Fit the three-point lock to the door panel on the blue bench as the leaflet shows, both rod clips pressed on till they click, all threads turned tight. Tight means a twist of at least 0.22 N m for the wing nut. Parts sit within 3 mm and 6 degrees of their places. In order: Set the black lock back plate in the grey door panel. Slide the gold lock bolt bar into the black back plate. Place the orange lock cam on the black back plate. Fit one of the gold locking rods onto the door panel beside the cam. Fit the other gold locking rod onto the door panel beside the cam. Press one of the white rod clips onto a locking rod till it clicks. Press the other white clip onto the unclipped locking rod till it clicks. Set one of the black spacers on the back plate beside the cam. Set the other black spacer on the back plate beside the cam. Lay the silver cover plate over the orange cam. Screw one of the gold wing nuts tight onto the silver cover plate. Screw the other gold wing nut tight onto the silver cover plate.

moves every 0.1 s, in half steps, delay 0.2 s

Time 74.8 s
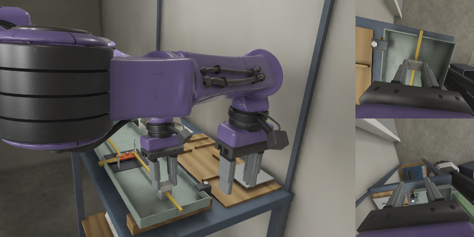C521 R534580370500600500413500451051e477516309 L497604402511598482413500450035e441536477

hold
hold
L500502500501500502511
hold
L500500500
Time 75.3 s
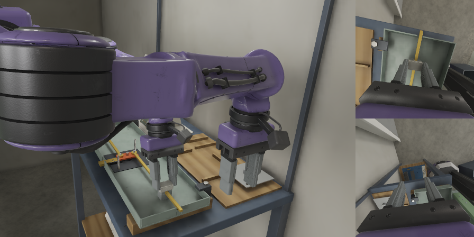C521 R534580370500600500413500451051e477516309 L497604402511598482413500450035e441535478

hold
L498496501e499506503
L500482500
L499466503
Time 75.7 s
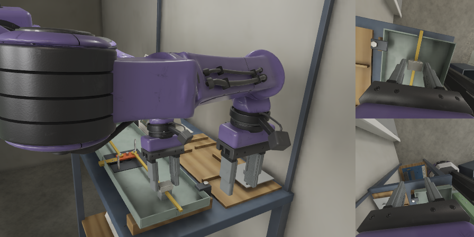C521 R535580370500600500413500451051e477516309 L498604402510598482413500450046e441535477

L496446508500498500500
L491438518500496500500
L477450544501488502500e494472557
L460470575501482504495
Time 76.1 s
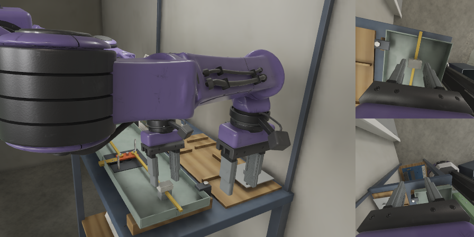C521 R534580370500600500413500451051e477517309 L497600402510598482413500450046e441534478

L444486608501472508500
L429496632501466508493e459472634
L419500648501462510500e445474641
L413502654501460510493e427476645
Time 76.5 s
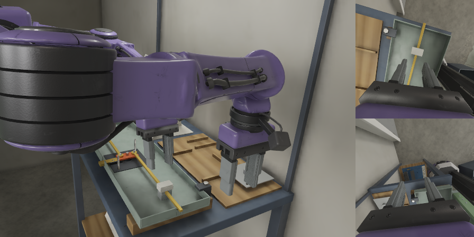C521 R534580370500600500413500451051e477516309 L493593412510598483418499443041e440529490

L411500655502460512500e417474636
L409500656502460512500e401476631
L409502656502458512500e390478622
L409502654501458510500e379478611
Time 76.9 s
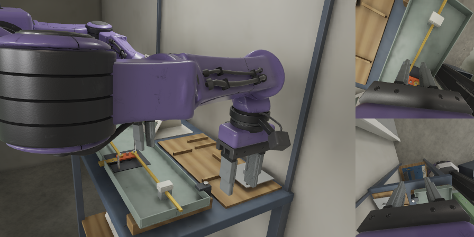C521 R534580370500600500413500451051e477517309 L480593435509598485432496427027e430525512

L407502654503458509500e369480600
L406500652503460509500e357484589
L406502652503460509500e345494578
L406502652503458509500e336500564
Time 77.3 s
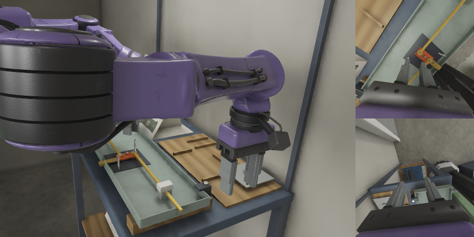C521 R534580370500600500413500451051e477516309 L466593459508599488450493414027e411522531

L404502653503458509500
L404500651503458509500
L401502650503458509500
L403500649504458507500
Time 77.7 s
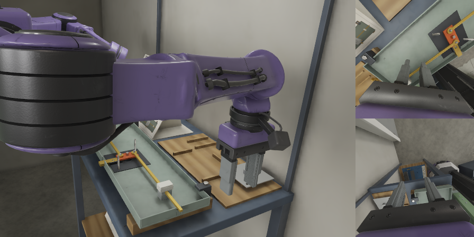C521 R534580370500600500413500451051e477517309 L454593480506599490468493406027e386521542

L401502650504458507500
L400502648504458507500
L399502649504458507500
L399502649504458507500
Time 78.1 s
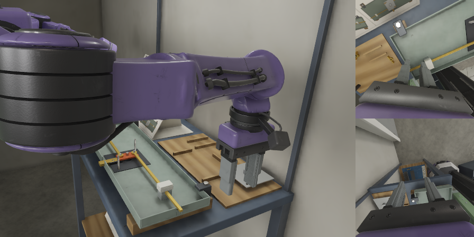C521 R534580370500600500413500451051e477517309 L437593506505600493493493400027e359522543

L399502649504458507500
L397502649504460507500e405516450
L397506649504460507500
L394514648504458507500
